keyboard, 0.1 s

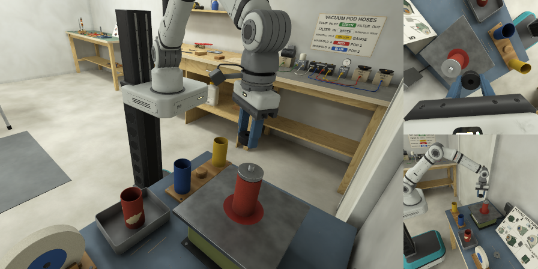R 119 254 439, 1 100 0, -32 0 95, 39. Base. Camera 549, 2 50 87, 100 -5 0

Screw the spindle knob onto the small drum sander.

> d1 s12 q12 x10
